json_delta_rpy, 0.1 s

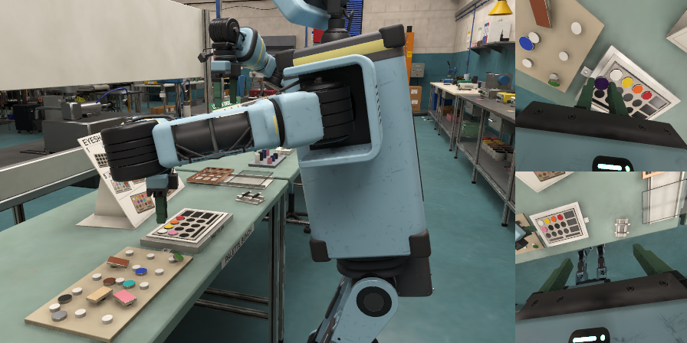R 389 -188 356, 0 0 -100, 0 -100 0, 110. L 447 122 85, 0 0 -100, 38 -93 0, 25. Base. Camera -89 964 467, 30 -92 -26, -95 -31 0

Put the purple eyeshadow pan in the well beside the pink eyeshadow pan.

{"left": {"position": {"x": -4.6, "y": -17.6, "z": -7.1}, "rotation": {"roll": 0.2, "pitch": 0.1, "yaw": 6.2}, "grip": 0.21}}
